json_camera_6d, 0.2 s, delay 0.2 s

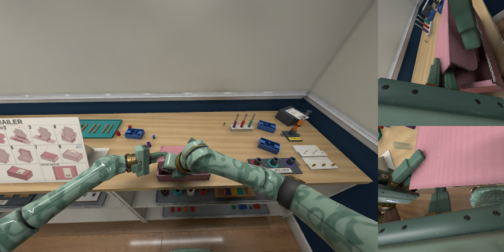R -81 176 511, -51 43 74, 85 36 38, 0. L -107 130 553, 83 -6 55, -8 97 21, 7. Base. Head -2 43. Camera 592, 0 -73 -68
{"right": {"position": [-0.081, 0.176, 0.511], "rotation": [0.103, -0.827, 0.552, 0.854, 0.358, 0.378], "gripper": 0.000}, "left": {"position": [-0.107, 0.130, 0.553], "rotation": [0.552, 0.220, -0.805, -0.075, 0.974, 0.214], "gripper": 0.007}, "base": [0.000, 0.000, 0.000], "head": [-0.035, 0.752]}

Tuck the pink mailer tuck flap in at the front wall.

{"right": {"position": [-0.081, 0.172, 0.522], "rotation": [0.120, -0.831, 0.544, 0.854, 0.365, 0.369], "gripper": 0.000}, "left": {"position": [-0.107, 0.132, 0.551], "rotation": [0.546, 0.219, -0.809, -0.080, 0.974, 0.210], "gripper": 0.006}, "base": [0.000, 0.000, 0.000], "head": [-0.032, 0.752]}
